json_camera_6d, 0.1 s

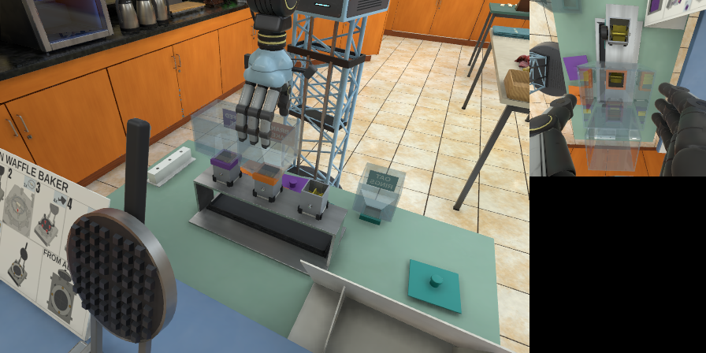R 12 -134 767, -2 80 60, -47 53 -71, 136, tips 0 -83 175, 30 77 178, 0 77 178, -30 76 178. Camera 732, 2 -79 -61
{"arm": {"position": [0.012, -0.134, 0.767], "rotation": [0.884, 0.293, -0.365, -0.467, 0.527, -0.709], "gripper": 0.136, "thumb": [0.000, -0.083, 0.175], "index": [0.030, 0.077, 0.178], "middle": [0.000, 0.077, 0.178], "ring": [-0.030, 0.076, 0.178]}}

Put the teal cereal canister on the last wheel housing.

{"arm": {"position": [0.012, -0.147, 0.758], "rotation": [0.883, 0.294, -0.365, -0.469, 0.528, -0.708], "gripper": 0.135, "thumb": [0.000, -0.080, 0.176], "index": [0.030, 0.078, 0.178], "middle": [0.000, 0.078, 0.178], "ring": [-0.030, 0.078, 0.178]}}
